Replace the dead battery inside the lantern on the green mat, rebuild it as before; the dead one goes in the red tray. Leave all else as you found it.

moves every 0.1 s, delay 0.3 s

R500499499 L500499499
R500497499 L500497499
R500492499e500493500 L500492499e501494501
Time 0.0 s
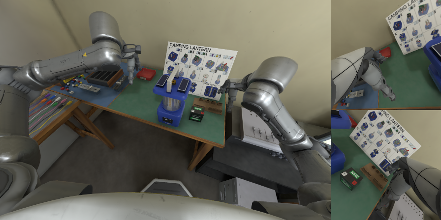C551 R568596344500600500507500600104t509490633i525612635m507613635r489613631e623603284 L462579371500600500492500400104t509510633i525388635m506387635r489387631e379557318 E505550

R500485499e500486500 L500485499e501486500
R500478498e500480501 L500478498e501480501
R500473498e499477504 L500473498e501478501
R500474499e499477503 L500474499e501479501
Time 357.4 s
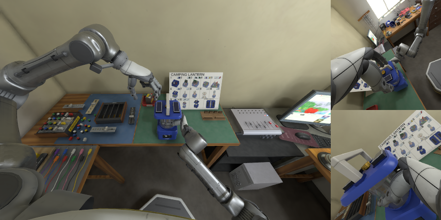C546 R501628359413524543544501590088t510498634i523602636m506603635r488603632e578647245 L478576341503600498400503495068t512491634i526407636m507407635r489457572e373552314 E508546

R525497498t498524500r501496500
R525497498t498524500e523491498
R525497499t498524500e524490499
R524497499t498524500
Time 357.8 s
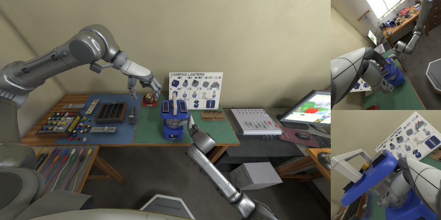C546 R512628359413524542544501590088t510498634i523602636m506603635r488603631e586645244 L477576341503600498400503495070t512492634i526407636m507406635r489457572e373552314 E508546

R525497499t498524500
R525497498t497524500
R525497498t497525500i502489501
R524497498t497524500
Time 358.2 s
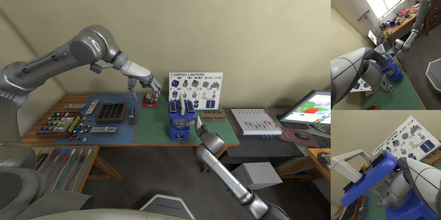C546 R522628360412523542544501590088t510498633i523602636m506603635r489603631e596642242 L477576341503600498400503495070t512492634i526407636m507406635r489457572e373552314 E508546

R524497499t497525500
R524497499t497524500
R524497498t497525500
R523497498t497525500
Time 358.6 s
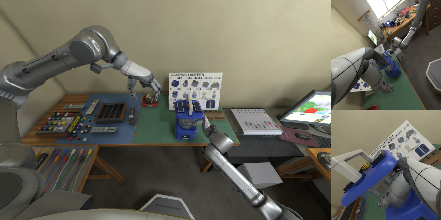C546 R532628360413523542544501590088t510498633i524602636m506603635r489603631e604638240 L477576341503600498400503495070t512492634i526407636m507406635r489457572e373552314 E508546

R521497498t497525500
R517497499501499500500t497525500
R512499499t497525500
R507501499t496525500
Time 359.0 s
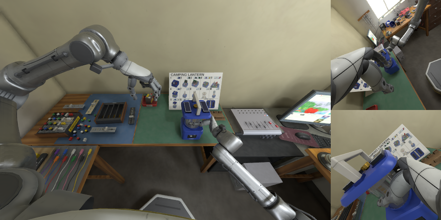C546 R541628360413523542544501590088t510498633i524602636m506603635r489603631e611634238 L477576341503600498400503495070t512492634i526407636m507406635r489457572e372552314 E508546

R503503498t496525500
R501503498t496525500
R500502499t496525500r500496501
R500502499t496525500e501500503
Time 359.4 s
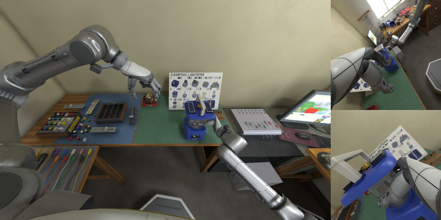C546 R546630360412523542543501590088t510498633i524602636m506603635r489603631e615632237 L477576341503600498400502495070t512492634i526407636m507406635r489457572e372552314 E508546

R500503499t496525500e501500502
R500504499t496525500r500497500e499501501
Rt496525500e498501501
R498505500t497517501i500493501m500496500r500498500
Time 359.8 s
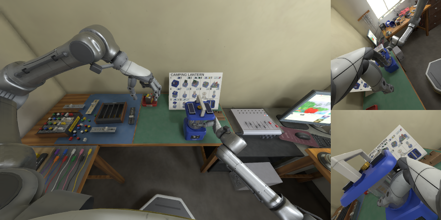C546 R546631360412523542543501590088t510498633i525602636m506603635r489603632e615632236 L477576341503600498400502495070t512492634i526407636m507406635r489457572e372552314 E508546

Rt499505500i500498500m500499500r500499500
Rt500499500i500501500m500501500r500500501
Rr500501500
Ri500501500m500501500r500501500
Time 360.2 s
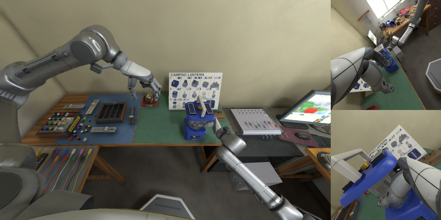C546 R546632360412522542543500590088t510498633i525602636m507602635r489603631e614632237 L477576341503600498400502495070t512492634i526407636m507406635r489457572e373552315 E508546

Rt500500501i499501500m500502500r500502500
Rt500498500i499503500m500504500r500504500
Rt499495500i500507500m500507500r500507500
Rt499493499i500507500m500507500r500507500
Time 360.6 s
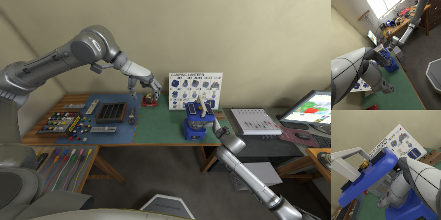C546 R546633360412523542543500590092t510495633i525603636m507603635r489604632e614632236 L477576341503600498400503495070t512492634i526407636m507406635r489457572e373552315 E508546

Rt499497499
hold
Rt500503501
Ri500501500
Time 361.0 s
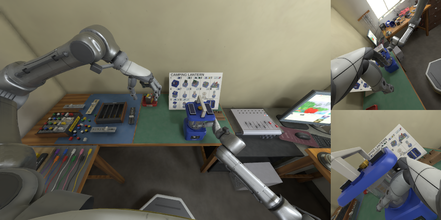C546 R546633360412523542543500590104t508488632i525612635m507611635r489612632e614633236 L477576341503600498400503495070t512492634i526407636m507406635r489457572e373552315 E508546

Rt501505502
hold
hold
hold
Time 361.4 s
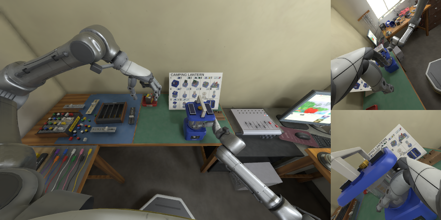C546 R546633360412523542543500590104t509488632i525612635m507612635r489613632e614632236 L477576341503600498400503495070t512492634i526407636m507406635r489457572e373552315 E508546

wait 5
R501499499
R505499497
R510498494
R515498492
R518498491t500499500
R523497488500500500500
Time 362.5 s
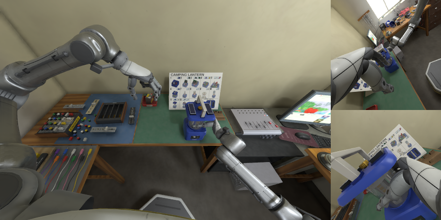C546 R547633360412523542543500590104t509490633i525613635m507612635r489613632e615632236 L477576341503600498400503495070t512492634i526407636m507406635r489457572e373552315 E508546

R528497485
R532496483
R531496484
R526497487
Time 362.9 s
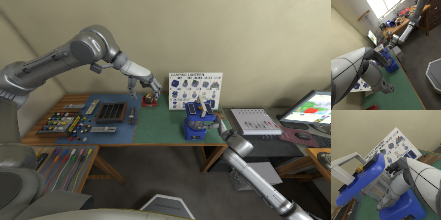C546 R554632356412523542543501590104t509490633i525613635m507612635r489613632e620628231 L477576341503600498400503495070t512492634i526407636m507406635r489457572e373552314 E508546

R519498490
R510498494
hold
hold
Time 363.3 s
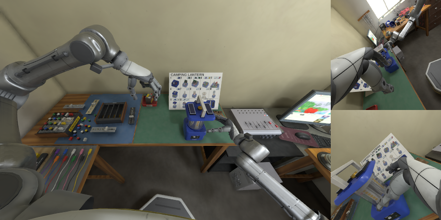C546 R567631350412523542543501590104t509490633i525613635m507612635r489613632e628621223 L477576341503600498400503495070t512492634i526407636m507406635r489457572e372552315 E508546

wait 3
R499500499
hold
R499499499
hold
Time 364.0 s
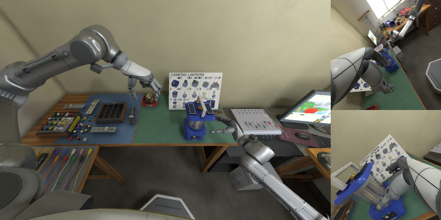C546 R569631349412523542543501590104t509490633i525613635m507612635r489613632e630619222 L477576341503600498400502495070t512492634i526407636m507406635r489457572e373552315 E508546

hold
hold
hold
hold
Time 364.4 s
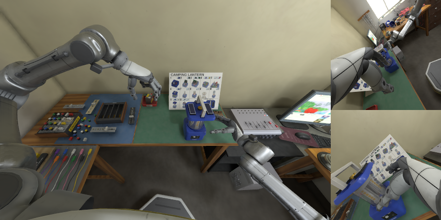C546 R569631349412523542543501590104t509490633i525613635m507612635r489613632e629619222 L477576341503600498400502495070t512492634i526407636m507406635r489457572e373552315 E508546

hold
hold
hold
hold
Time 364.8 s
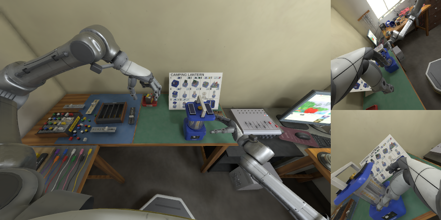C546 R569631349412523542543501590104t509490633i525613635m507612635r489613632e629619222 L477576341503600498400502495070t512492634i526407636m507406635r489457572e373552315 E508546

done
